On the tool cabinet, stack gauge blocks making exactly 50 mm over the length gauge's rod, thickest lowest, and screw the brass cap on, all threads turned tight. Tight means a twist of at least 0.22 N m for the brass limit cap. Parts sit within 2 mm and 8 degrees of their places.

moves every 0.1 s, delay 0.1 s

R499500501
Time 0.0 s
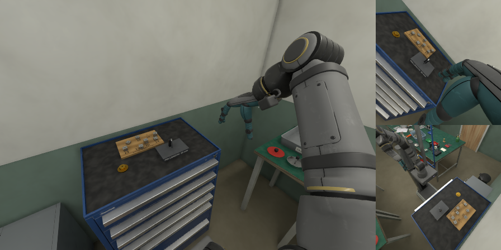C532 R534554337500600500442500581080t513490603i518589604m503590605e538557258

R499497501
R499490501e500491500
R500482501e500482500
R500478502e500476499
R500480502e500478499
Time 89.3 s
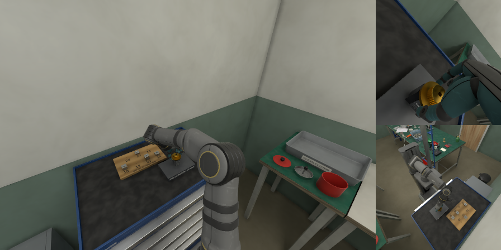C532 R486628385499600501574500567031t517509605i513569606m505538552e521561310

R499500500500434500500t496493500m500500505e524486463
R499500500500432500500t497495500m500500506
R499500500501432500500t498499500m500500505
R499498501501432500500m500500504e573534512
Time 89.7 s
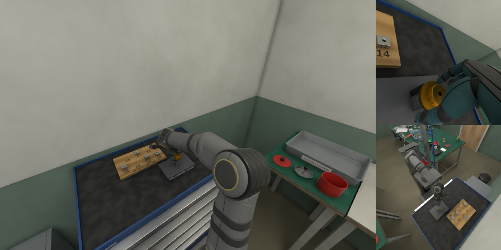C532 R486629385499600499517501599041t514503605i513575606m505537557e529556299

R500496502502432501500m500499504
R500495502501432502500
R501496502501432502500
R501498501501432501500
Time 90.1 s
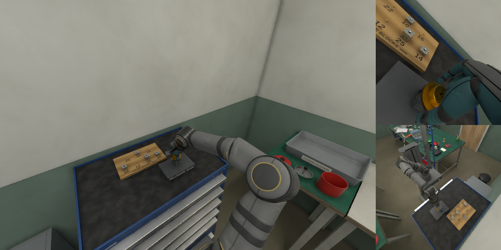C532 R485628385501600499448501585040t513503605i513575606m505536562e550568305

R500500501500432501500
R500502500500432501500e491550544
R500502499499433501500i500499500e474531541
R499501499500442501500t500502500i500497500e467515534
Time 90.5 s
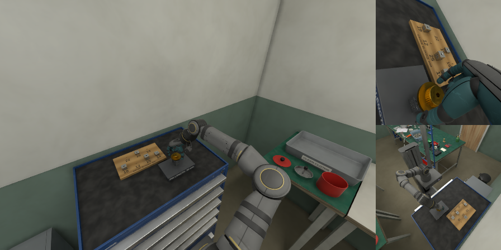C532 R486628385501600500405501530040t513503605i513575606m505536562e558590318

R499500499500454501500e467504526
R499500499500471501500
Rt500502500
R500499500t499500500i500499500
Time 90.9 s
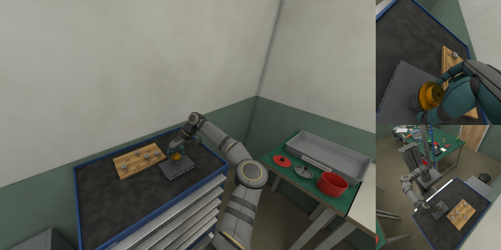C532 R486628385500600500403499476037t513504605i513573606m505536562e549594327

Rt500504500i500494500m500500499
Rt500501500i499500500m500501500
Rt500503500i500497500
Rt500500499i500498500
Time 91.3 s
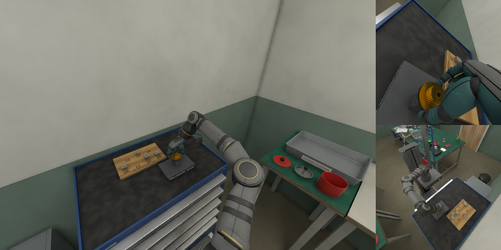C532 R486628385499600499404499471034t513507605i513570606m505537562e548594328

Rt500505500
R500499501t500503500i500496500
Rt500501500i500499500m500499500
R500499501500501500500t500505499i500495499m500499499
R500499500500507500500t500510499i500490498m500500497
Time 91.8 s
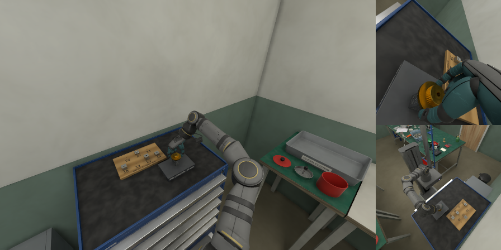C532 R486628385500600499404499471031t513508605i513567606m505537562e548594328

R500499500500516500500t500514499i501487498m500500497
R500499500500526500500m500500497
R500499501500533500500t501516498i501486498m500500497
R500499501500538500500
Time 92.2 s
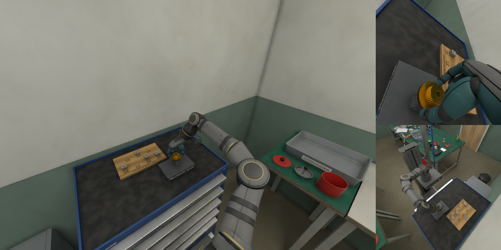C532 R486628385500600499401500488029t512510605i513566605m505537559e550592326

R500499501500540500500m500500497
R500499501500540500500
R500499501500540500500
R500500501500540500500m500500498
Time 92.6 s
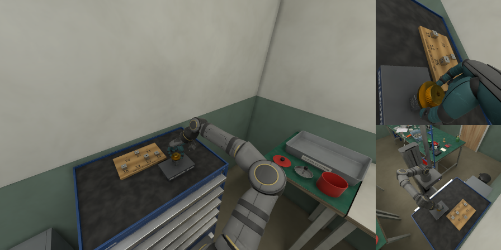C532 R486628385500600500405500530028t512510605i513566605m505537556e556584317

R500500501500540500500
R500499501500536501500
R500499500501531501500m500501498
R500499501501521501500
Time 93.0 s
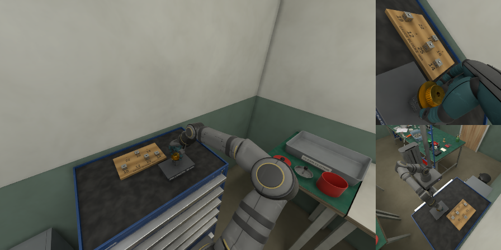C532 R486628385500600500424500566028t512510604i513565605m505537554e553572308

hold
hold
hold
hold
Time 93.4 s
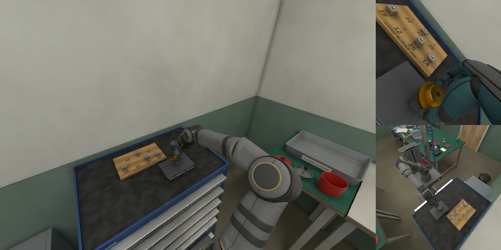C532 R486628385499600500434499575029t512510604i513565605m505538552e549566303

hold
R500499501500507500500t503525495i502477494m500500501
R500499501499514500500t505537489i505465487
R500500501499524499500t505540487i505463486
R500500500499531499500t504541486i507463485
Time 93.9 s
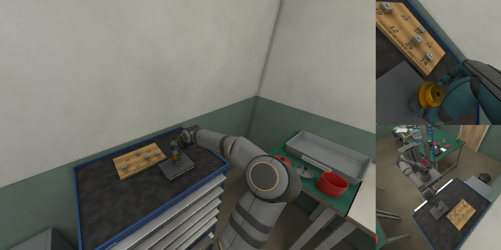C532 R486628385499600500441499580028t513510605i511564605m505538553e547565302

R500500500500536499500m500500499
R500500500500538500500i506463485
R500499500501538500500
R501499501501538500500
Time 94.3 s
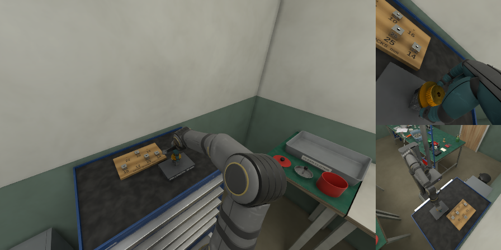C532 R486628385500600499474500596028t513511605i512565605m505538553e532556296

R501499501501537500500
R501499501501535500500
R501499501501532500500
R501499501500529499500
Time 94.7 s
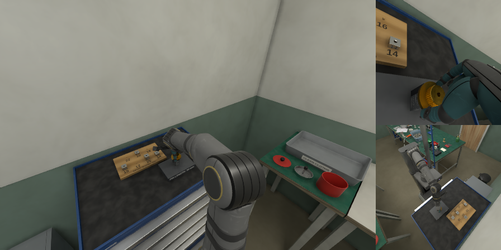C532 R486628385499600500512500599028t511511605i513565605m505538552e522553294

R501499501500526499500
R501499500500524499500
R501499500500521500500
R501499500500517500500
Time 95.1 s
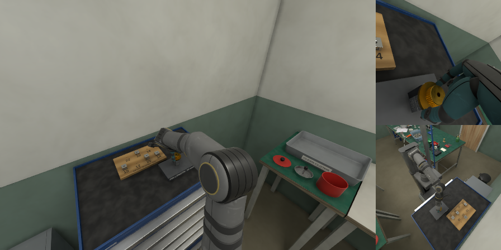C532 R487628385500600500538500592027t510511605i513564605m505538552e520555298

R501500500500512500500
hold
Rt509540486
hold
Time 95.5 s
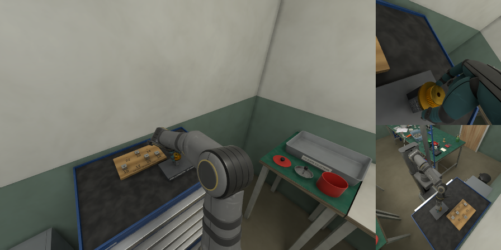C532 R487628385500600501550499587027t509511604i513564605m505538552e520556300

hold
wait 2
Rt504522496i501480495
Rt499500500i500499500
Rt500499500i500501500
